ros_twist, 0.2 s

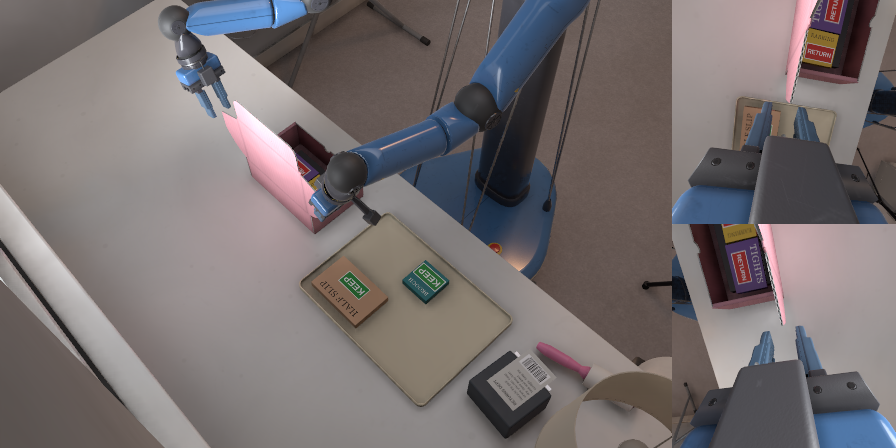R 616 -349 198, 1 37 -93, 100 -2 0, 32. L 628 55 197, -1 -37 -93, -100 3 0, 32. Base. Camera 1125 766 1455, -32 -45 -84, -73 67 -8

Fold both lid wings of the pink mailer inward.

right_twist: {linear: {x: 0.009, y: 0.100, z: 0.007}, angular: {x: 0.00, y: 0.00, z: 0.00}}
right_gripper: {position: 0.026}
left_twist: {linear: {x: -0.006, y: -0.097, z: 0.010}, angular: {x: 0.00, y: 0.00, z: 0.00}}
left_gripper: {position: 0.026}
cmd_vel: {linear: {x: 0.000, y: 0.000}, angular: {z: 0.00}}
